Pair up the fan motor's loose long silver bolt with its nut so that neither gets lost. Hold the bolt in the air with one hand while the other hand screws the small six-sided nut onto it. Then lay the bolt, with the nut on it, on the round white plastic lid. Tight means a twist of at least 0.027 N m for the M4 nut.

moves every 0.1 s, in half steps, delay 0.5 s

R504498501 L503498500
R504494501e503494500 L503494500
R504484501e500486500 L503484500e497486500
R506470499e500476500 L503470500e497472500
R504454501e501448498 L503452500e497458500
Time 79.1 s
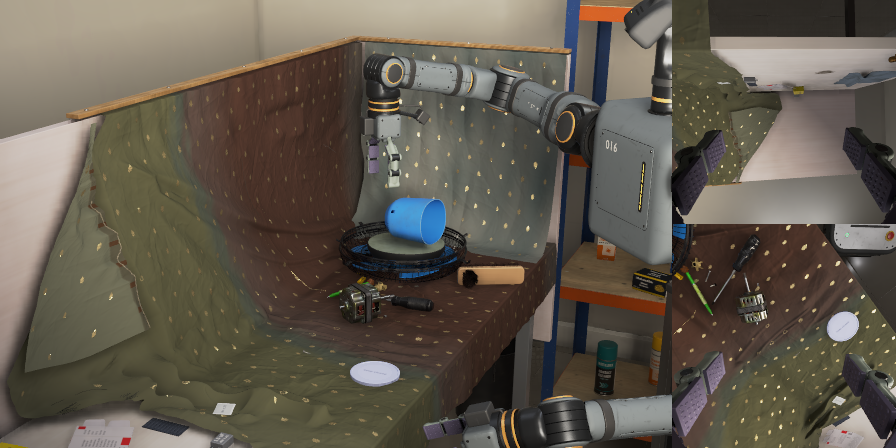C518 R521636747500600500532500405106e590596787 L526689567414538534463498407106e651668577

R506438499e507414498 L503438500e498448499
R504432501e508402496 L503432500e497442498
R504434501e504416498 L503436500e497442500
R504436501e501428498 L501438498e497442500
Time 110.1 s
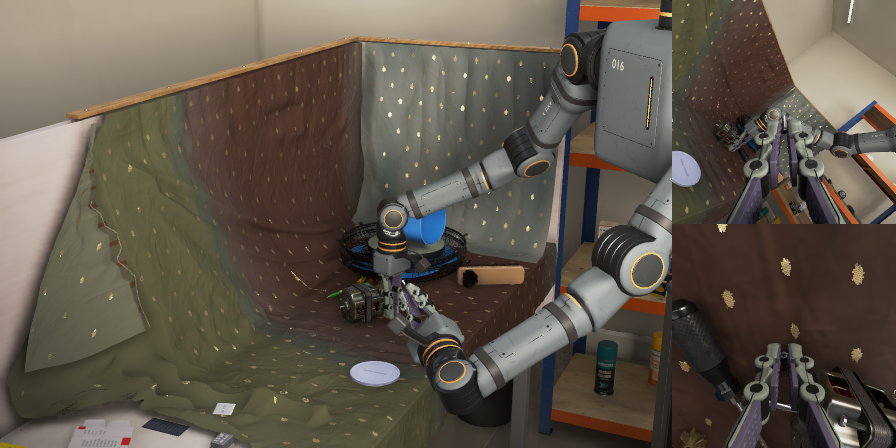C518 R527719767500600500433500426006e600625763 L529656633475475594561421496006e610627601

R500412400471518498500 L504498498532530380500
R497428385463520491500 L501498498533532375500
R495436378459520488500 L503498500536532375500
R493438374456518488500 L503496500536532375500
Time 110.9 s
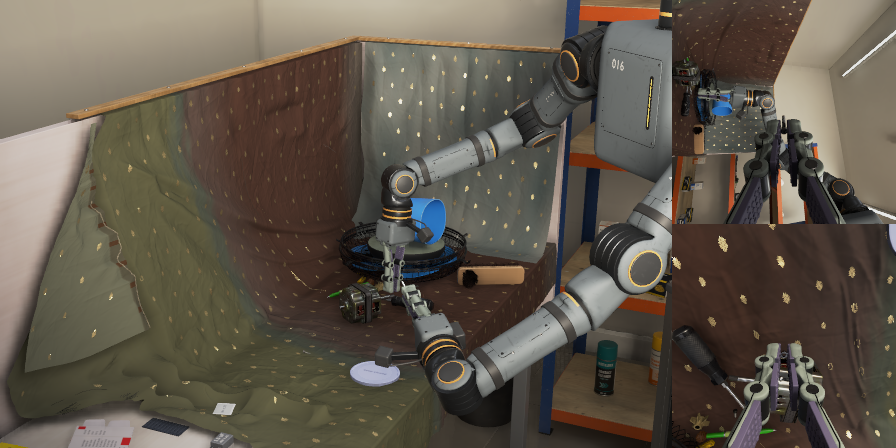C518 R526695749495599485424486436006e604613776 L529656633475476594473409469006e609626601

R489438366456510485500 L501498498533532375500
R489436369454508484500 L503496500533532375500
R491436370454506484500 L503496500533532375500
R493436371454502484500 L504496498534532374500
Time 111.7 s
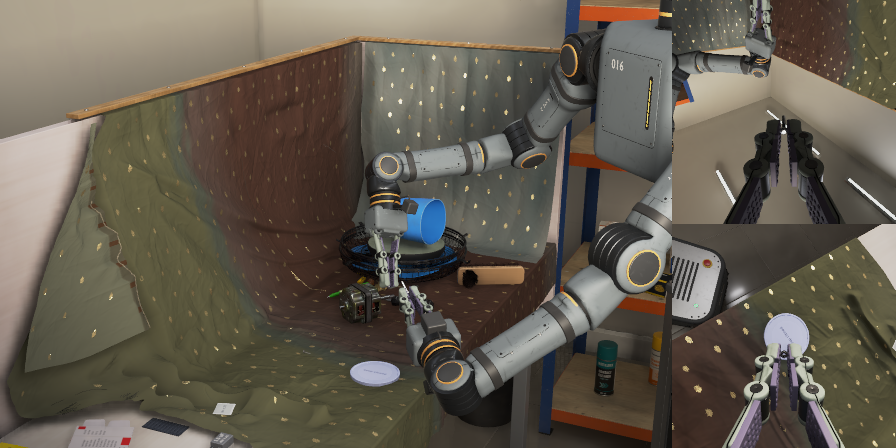C518 R523675707505579439413474459006e598623764 L528656633475476594405527482006e609626601

R502434389456492485500
R505434394454490487500 L504496501504504483500
R507434398457488486500 L504496501501502496500
R512446402463490488500
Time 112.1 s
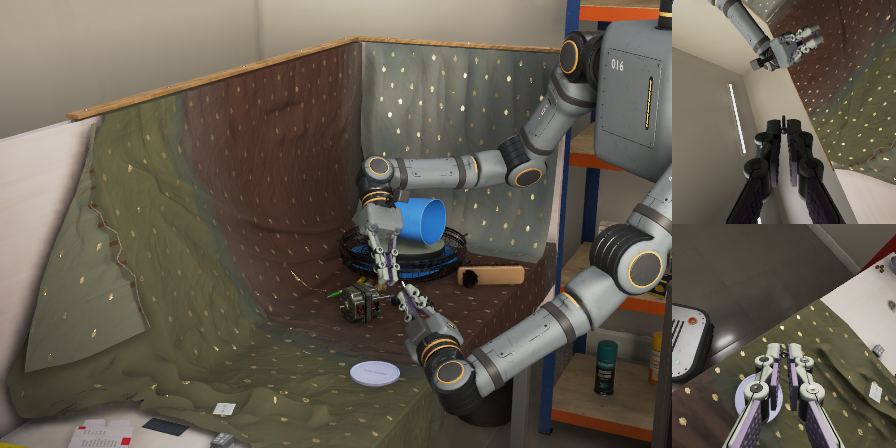C518 R521665686511560421411471465006e594630752 L529656633475476594445583507006e609626601

R515464404471492492500
R518484417
R517496434491498498500
R512502459
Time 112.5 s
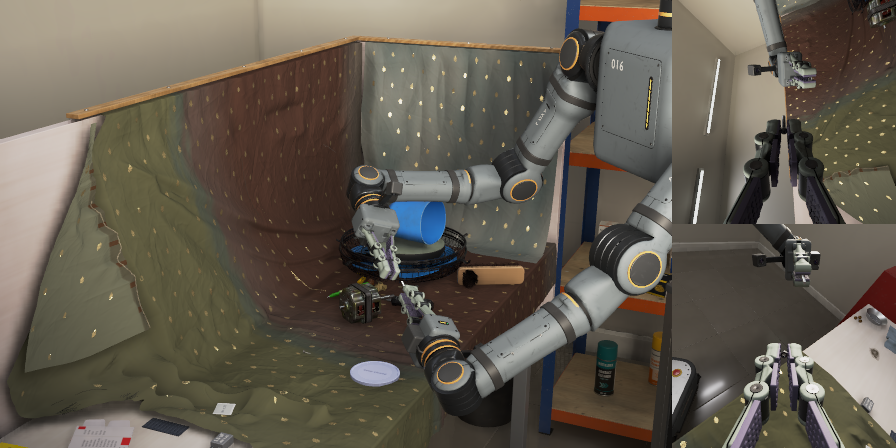C518 R521655668520538410410471468006e590634739 L529656633475476594464592514006e609627601

hold
hold
hold
hold
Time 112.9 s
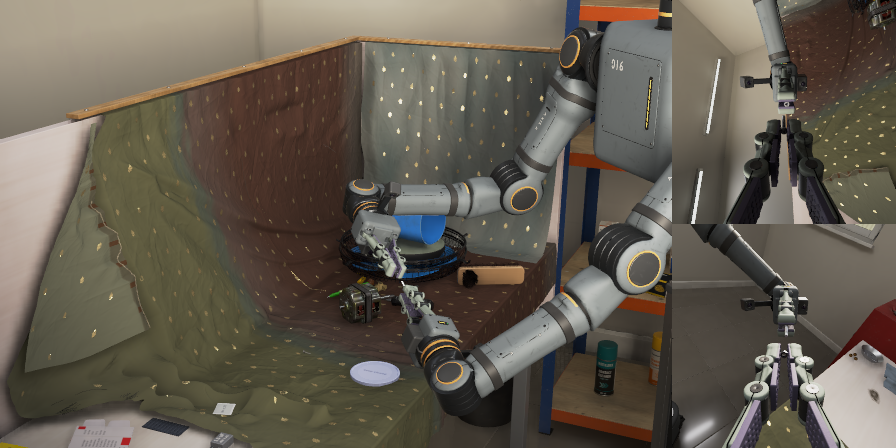C518 R523651654524525406410470469006e589636728 L528656633475476594464592515006e609626601

hold
hold
R504498501 L504496498
hold
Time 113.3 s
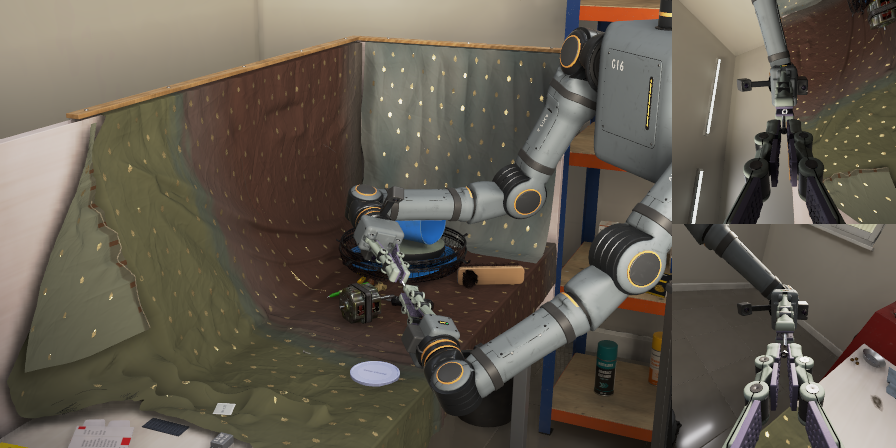C518 R524651652524525406410470469006e589636726 L529656633475476594464592515006e609626601

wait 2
R502498494
R503498490
R504498485
R506498487
R504498488
hold
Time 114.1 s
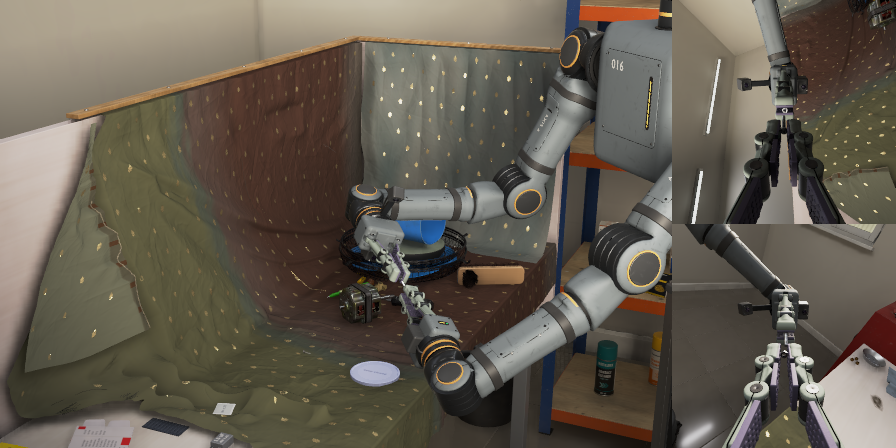C518 R524651652524525406410470469006e589636726 L529656633475476594464592514006e609626601

R502500497
hold
hold
R503498500
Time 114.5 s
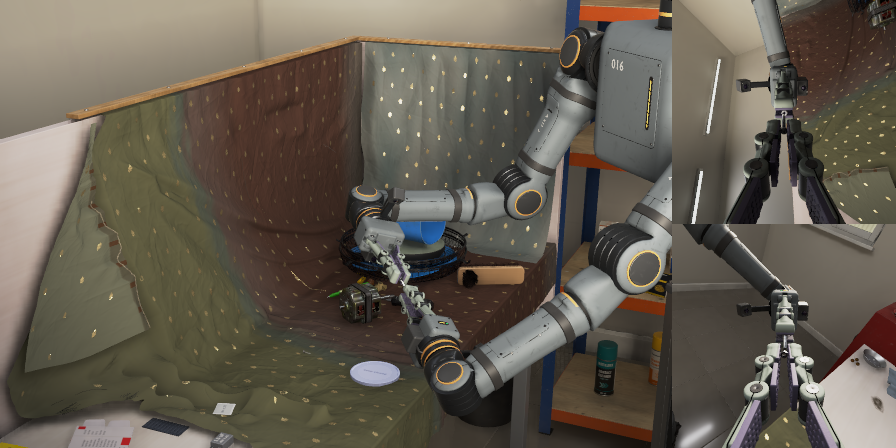C518 R524651650525525406410470469006e589636724 L529656633475476594464592514006e609626601

hold
hold
R504498498
R504496495
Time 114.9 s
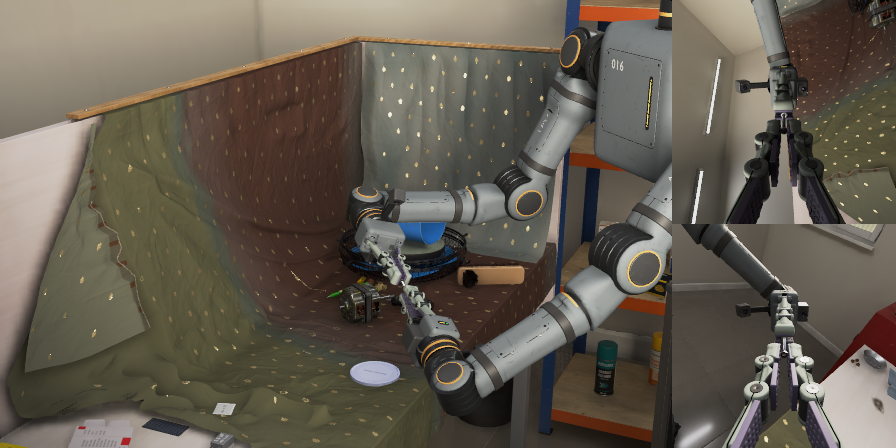C518 R524652649524525406410470469006e589636724 L529656633475476594464592515006e609626601

R505496494
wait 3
R501500498
hold
R503500500
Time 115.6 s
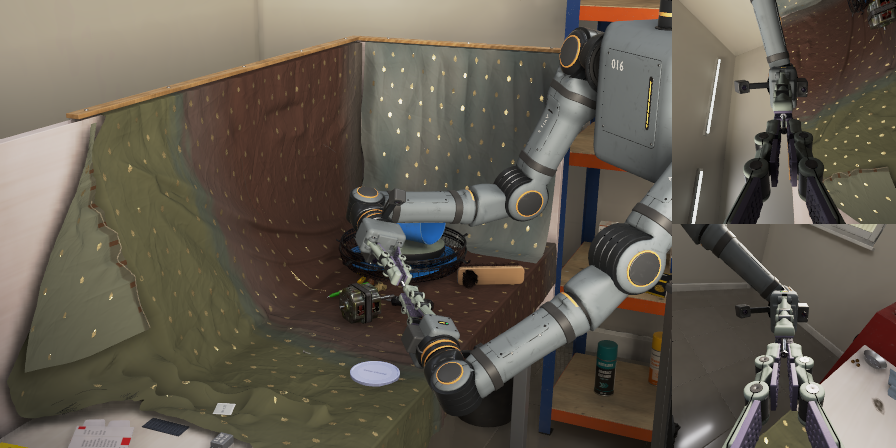C518 R525651648524525406410470469006e590637723 L529656633475476594464592515006e609626601

hold
hold
hold
hold
R504496498
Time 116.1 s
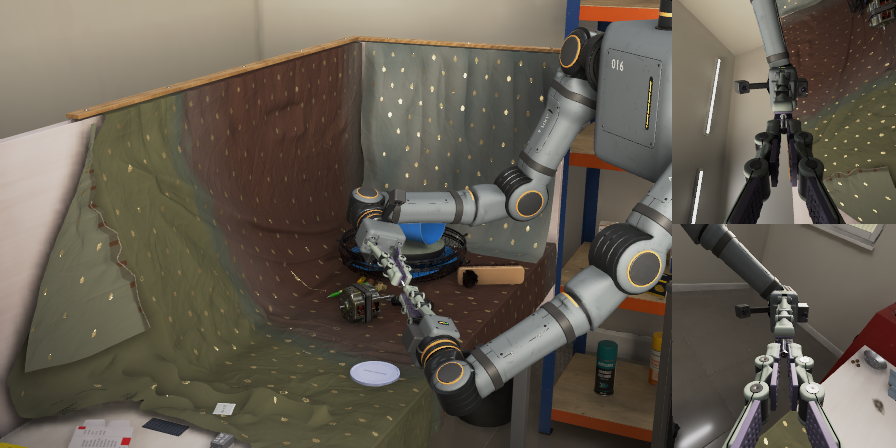C518 R525652648524525406410470469006e589637723 L529656633475476594464592514006e609626601

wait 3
R500498500
L502498501
R500500500
hold
R504500501
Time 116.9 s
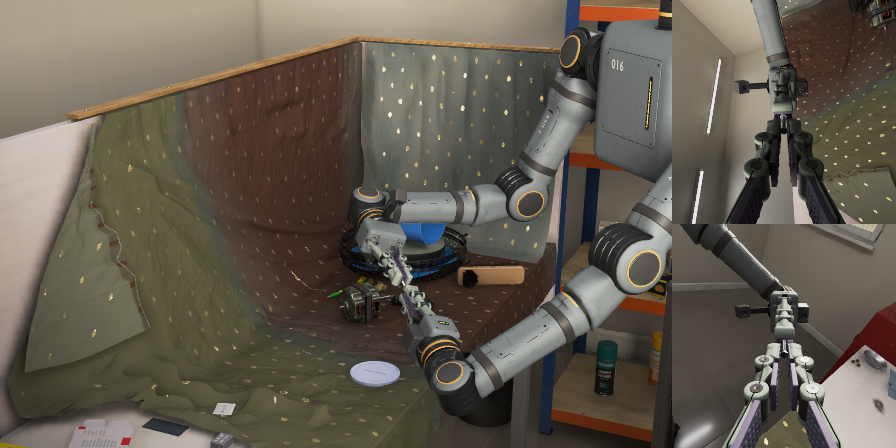C518 R525651648524525406410470469006e590637723 L529656633475475594464592515006e609626601

hold
R506498502
R506496502
R504496501
R503496500
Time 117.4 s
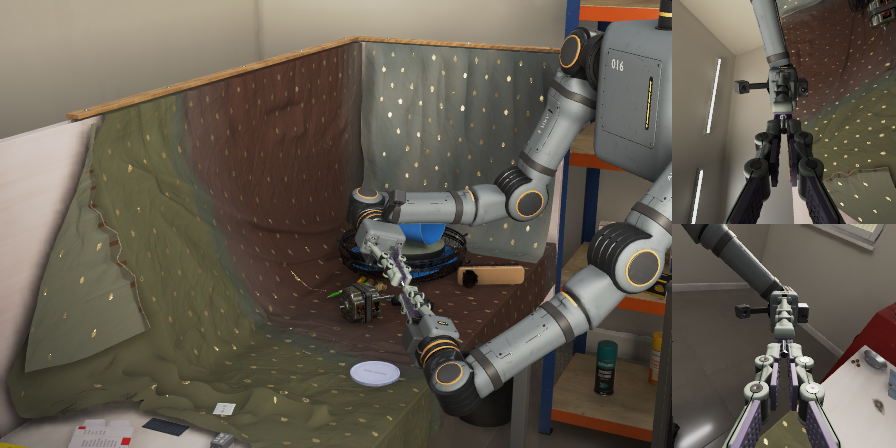C518 R525652648524525406410470469006e590637723 L528656633475475594464592515006e608626601

R502498497
hold
hold
R504498498
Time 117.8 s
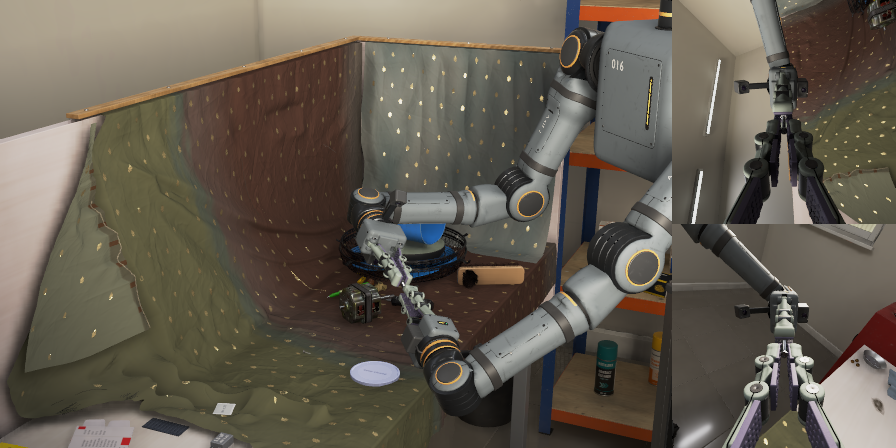C518 R525652648524525406410470469006e590637723 L528656633476476594464592515006e608626601

hold
hold
R504498498503502487500 L504496501488488541500
R503498500506506474500 L504496501478478582500
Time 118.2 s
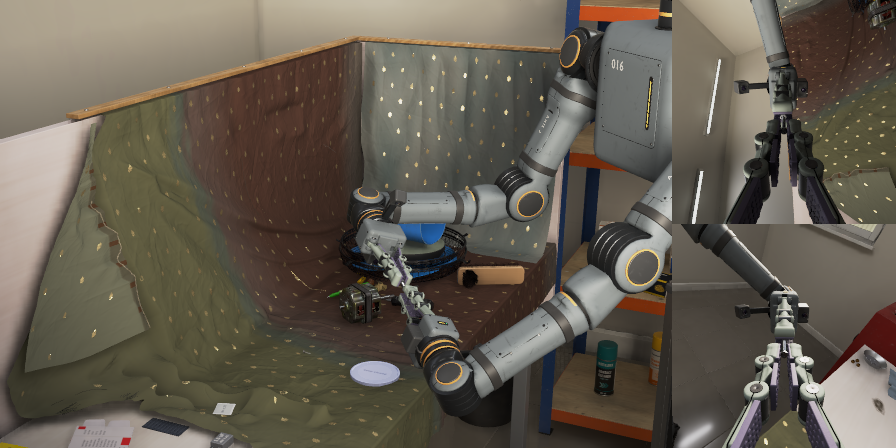C518 R525652647524525406410470469006e590637723 L528656633475476594464592515006e608626601

R503498500507508465500 L503496502469468619500
R503498500510510462500 L503496502466466629500
R503498500510510462500 L503496502465466633500
R503498500510510462500 L503496502464464635500
R504498498510510462500 L504496501464464635500
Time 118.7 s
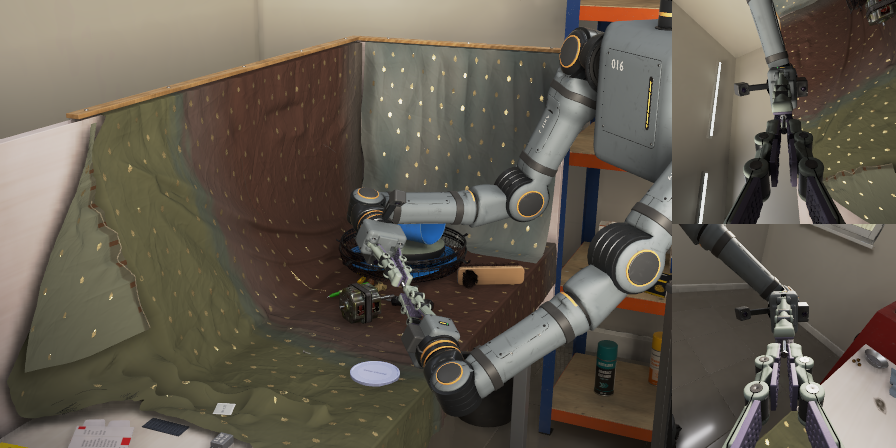C518 R525652647525525406408475469006e590637723 L529656633475476594448585508006e609626601

R504498498510510462500 L504496501464464635500
R504498498510510462500 L504496501465466633500
R503500500510510462500 L502498501465466633500
R501500498511510460500 L502498501465466633500
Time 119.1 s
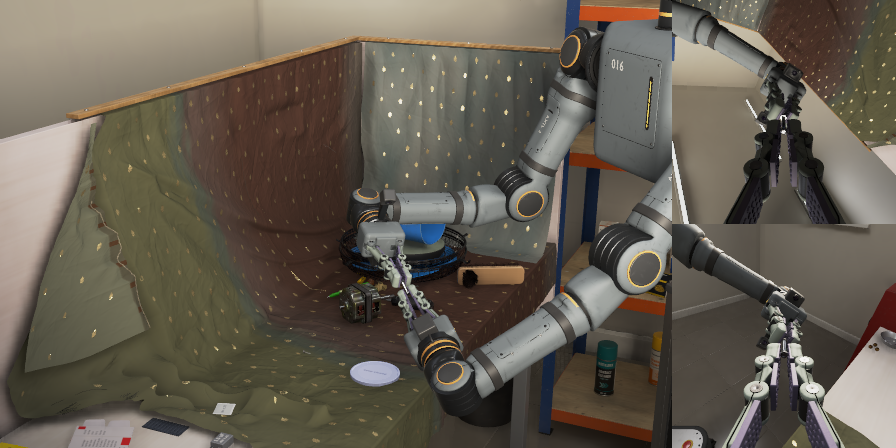C518 R525652647524524406403497474006e590637723 L529656633475476594405527482006e608626601

R501498498511510460500 L502496501464464635500
R503498500511510460500 L503496502464464635500
R503498500510510462500 L504496501464464635500
R504498501510510462500 L504496501464464635500
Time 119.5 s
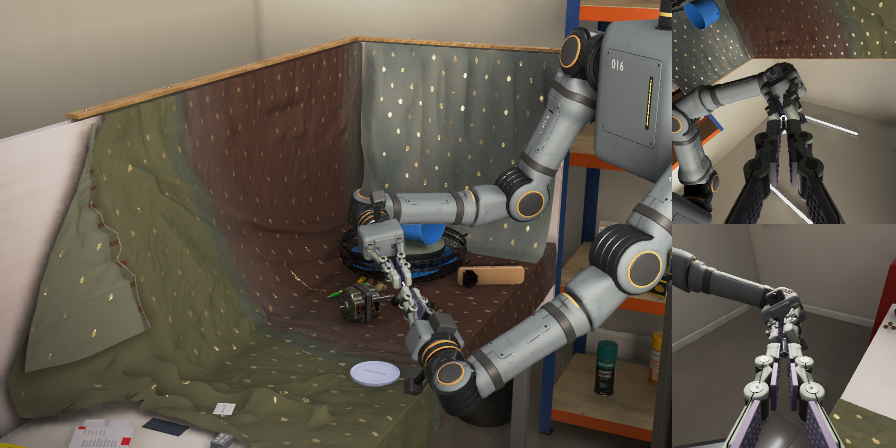C518 R525652647524524406404520480006e590637723 L529656633475475594419452466006e608626601

R503498500510510462500 L503496502464464635500
R503498500510510462500 L503496502464464635500
R503500500510510462500 L503496502465464633500
R503500500510510462500 L504496501465464633500
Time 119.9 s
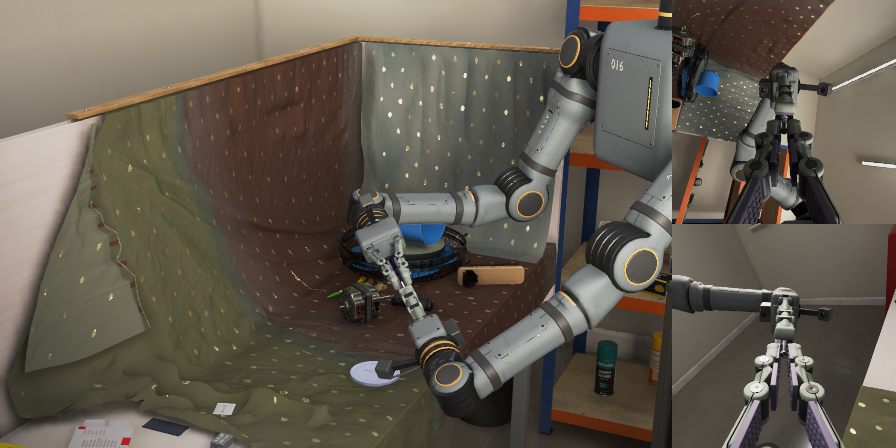C518 R525652647524524406410542488006e590637723 L528656633476475594483406471006e607625601

R504498498510510462500 L504496501465464633500
R504498498510510462500 L503496500464464635500
R503498500510510462500 L503496500464464635500
R503500500511510460500 L502496501462464634500
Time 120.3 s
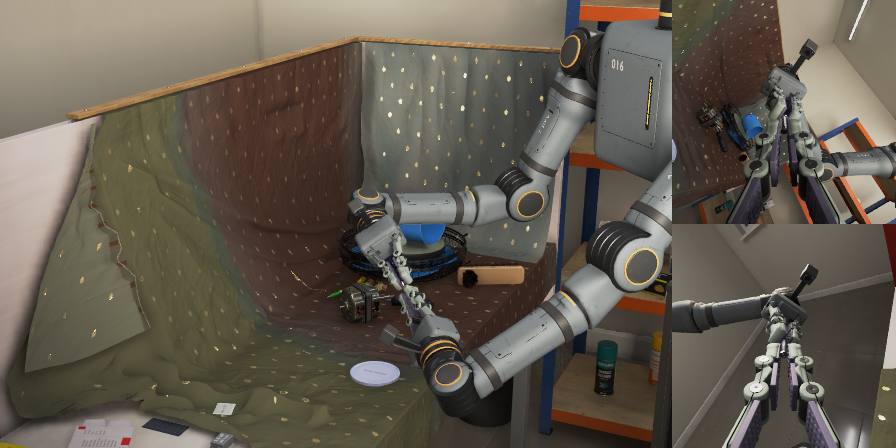C518 R525652647524524406421561495006e590637723 L529656633476475594558419493006e608625601

R503500500511510460500 L502496501464464632500
R503500500511510460500 L503496502465464633500
R503498500510508465510 L503496502467466627500
R503498500507506475507 L503496502476476594500
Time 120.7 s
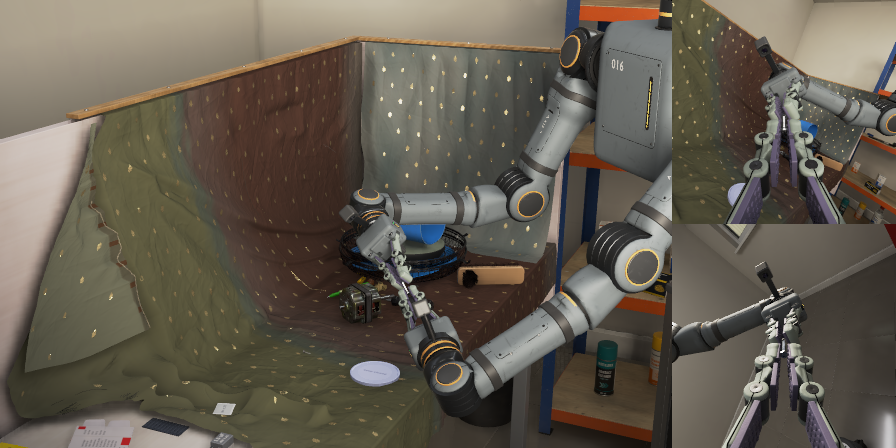C518 R525652647524524406436577503006e590637723 L529656633476475594596482520006e608625601

R503498500504504485500 L502496501486486553500
hold
R503498500
hold
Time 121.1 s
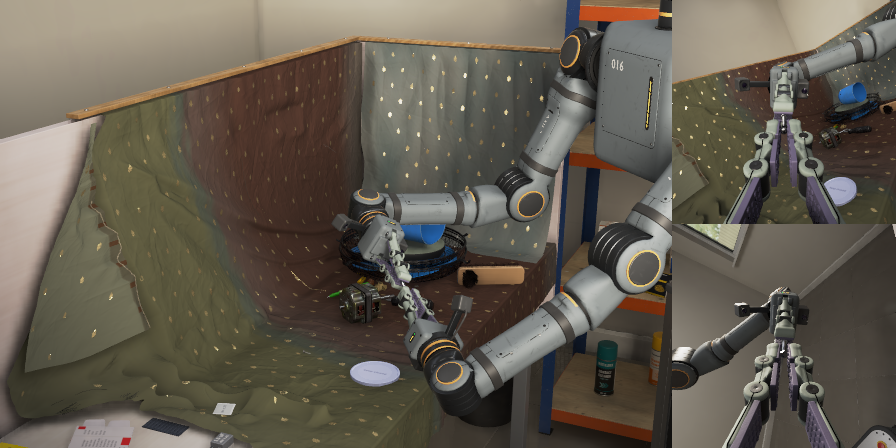C518 R525652647524524406455589511006e590637723 L529656633475476594576555534006e608626601

hold
hold
hold
R503498500489488542500 L504496501511512458500
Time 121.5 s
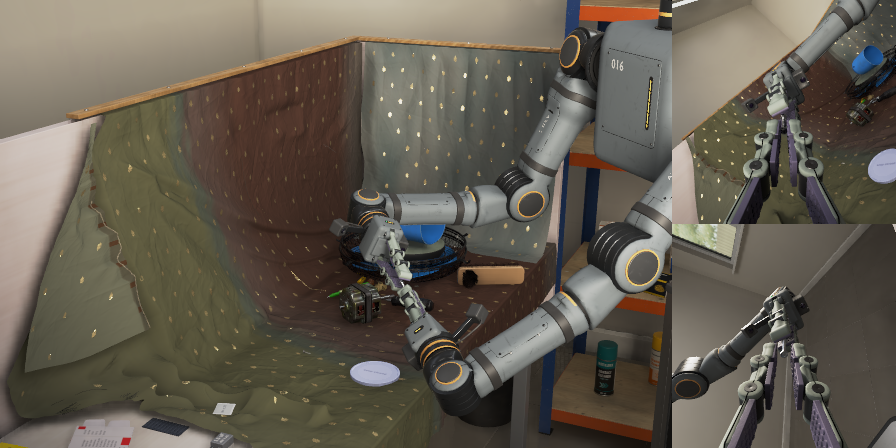C518 R525652647524524406462591514013e590637723 L528656633475476594559573534006e608626601

R503498500478476585500 L504496501523522413500
R503498500470468622500 L504496501532532380500
R501498498465464633500 L504496501536534368500
R503498500464464638500 L504496501536536365500
R503498500464464638500 L504496501536536365500
R502498501464464638500 L504496501536536365500
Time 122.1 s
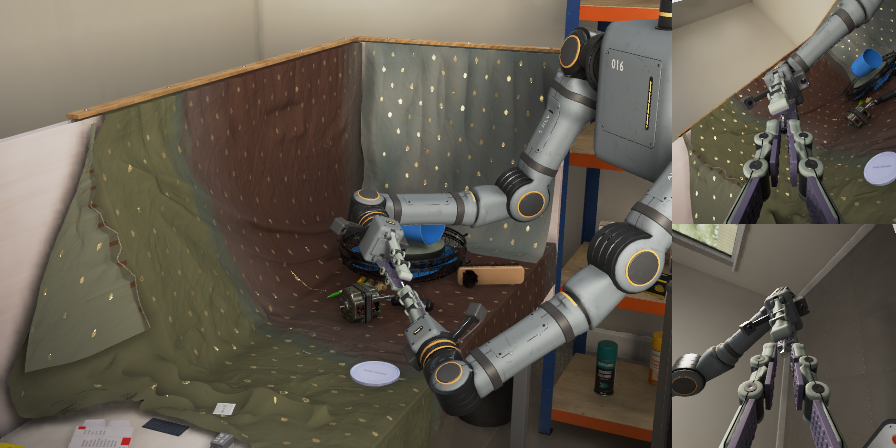C518 R525652647524524406445583508013e590637723 L528656633475476594573559534006e608626601

R502498501466464636500 L504496501536536365500
R502498501466464636500 L504496501536536362500
R503498500466464636500 L504496501536536362500
R503498500464464638500 L504496501537536363500
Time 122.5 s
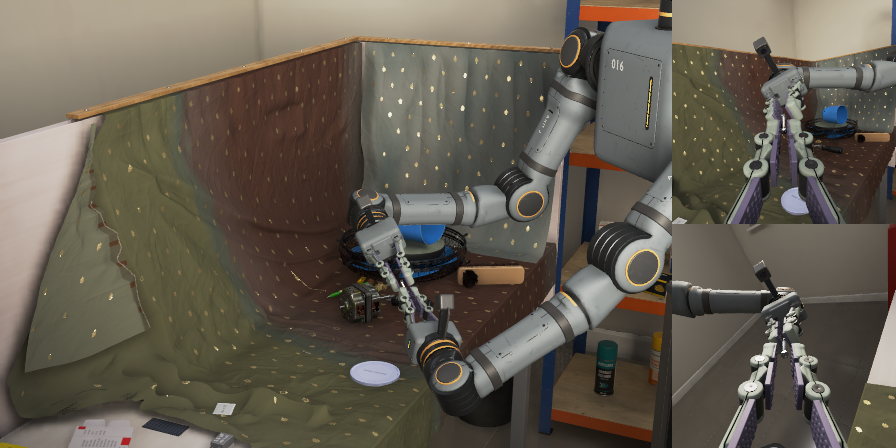C518 R525652647524524406404522481013e590637722 L528656633476476594597486522006e608625601

R503498500464462638500 L506498499537536363500
R503498500464462638500 L506496499537536363500
R501498498466462636500 L504496501536536365500
R501498498466464636500 L504496501536536365500
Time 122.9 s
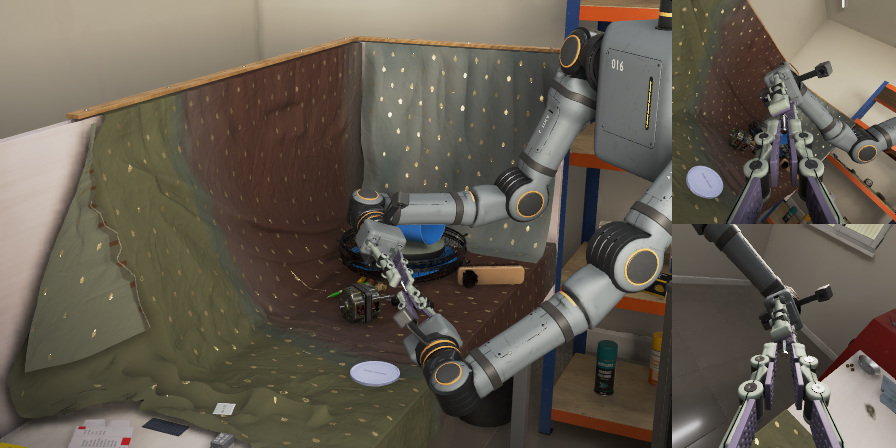C518 R525652647524525406423446466013e590637722 L528656633476476594560420495006e608626601

R503498500464464635500 L504496501536536365500
R503498500463464637500 L504496501537536363500
R503498500464464638500 L504496501536536362500
R502498501464464638500 L504496501536536362500
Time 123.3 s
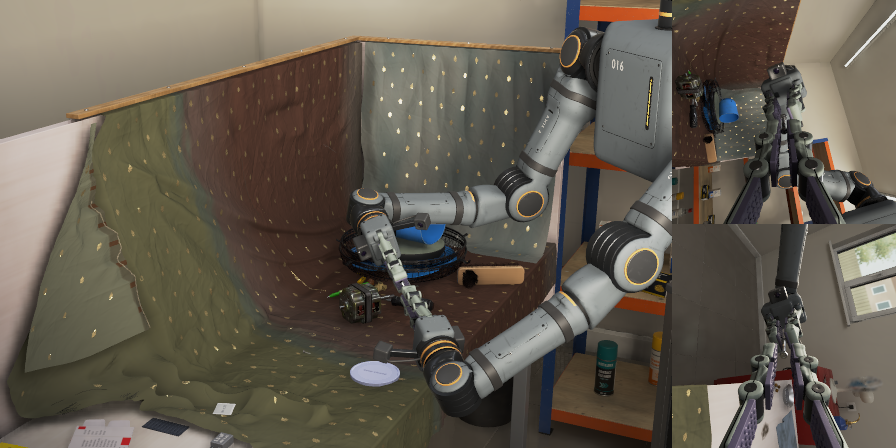C518 R525652647525525406492404472013e589637722 L528656633476475594485405471006e608625601

R502498501464464638500 L504496501536536362500
R502498501466464636500 L503496500537536363500
R503498500466464636500 L503496500536536365500
R503498500466464636500 L503496500536536365500
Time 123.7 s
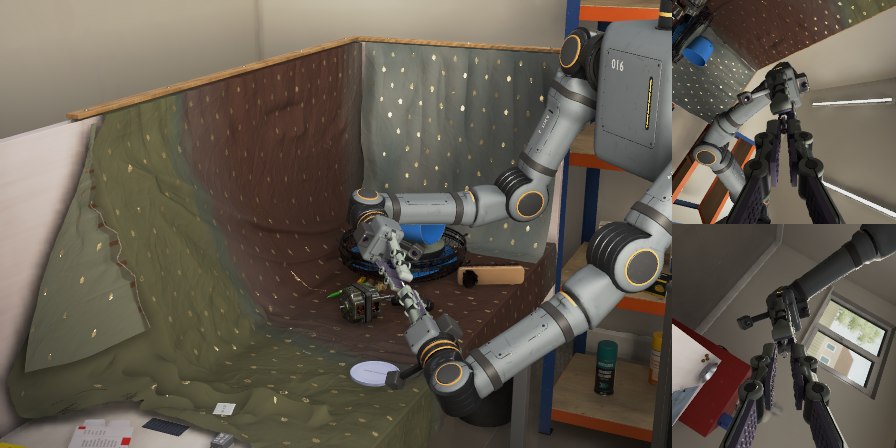C518 R525652647524525406565424497013e590637722 L528656633475475594420451466006e608626601

R503498500464464638500 L504498501534536364500
R503498500464464638500 L504498501536536362500
R503498500464464638500 L504498501536534362500
R503498500464464638500 L504496501537534363500
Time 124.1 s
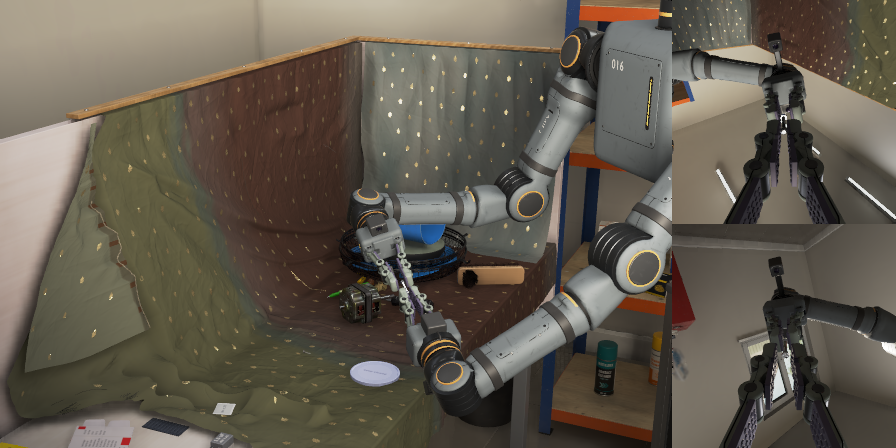C518 R525652647524525406597492523013e590637722 L528656633475475594406528483006e608626601

R503498500466466629487 L504496501534534371500
R503498500475474595500 L503496500525524408500
L503496500514514447500
hold
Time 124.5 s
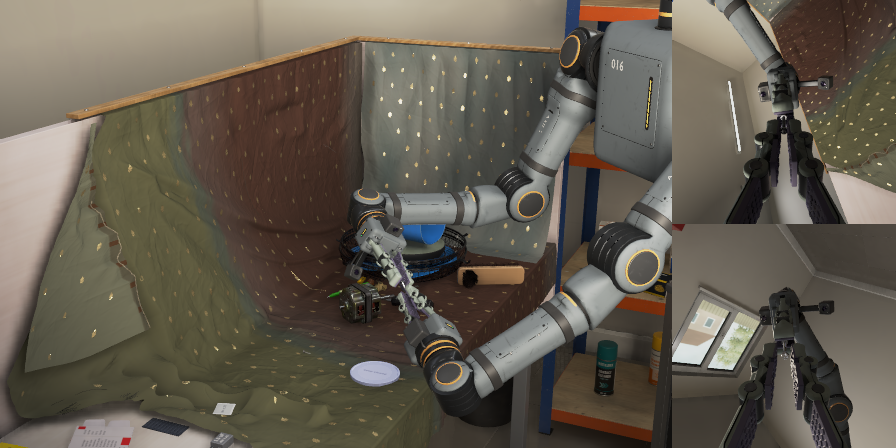C518 R525652647524525406567566534013e590637722 L528656633475476594452587510006e608626601

hold
L504496501
hold
hold
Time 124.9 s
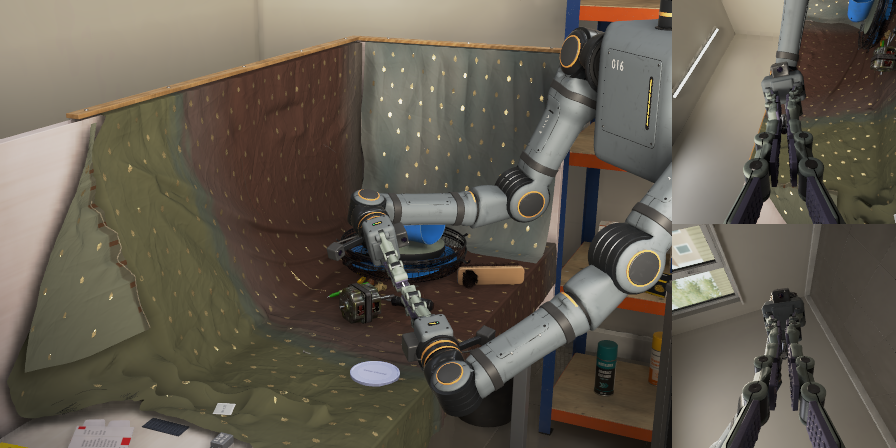C518 R525652647524525406513595528008e590637722 L528656633475476594510596528006e608626601

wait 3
R503498500511512458500 L504496501489490542500
R503498500522522415500 L504496501477478587500
R503498500532532380500 L504496501468468620500
R501498498535534369500 L504496501465464633500
R501498498536536365500 L504496501464464635500
